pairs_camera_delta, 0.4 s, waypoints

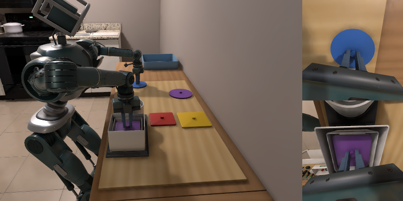R -102 103 987, 1 91 42, 97 -11 22, 16. L -99 -136 1701, 0 91 42, 22 -41 89, 16. Base. Camera 625, 0 -91 -42

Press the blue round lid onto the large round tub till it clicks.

R: position x=+0 y=-7 z=-3 rotation rx=-0.4 ry=-0.2 rz=+0.6 grip=+13 | L: position x=+0 y=-7 z=-80 rotation rx=+0.0 ry=-0.3 rz=+0.0 grip=-8 | base forward=-1 left=+0 turn_left=+0.0
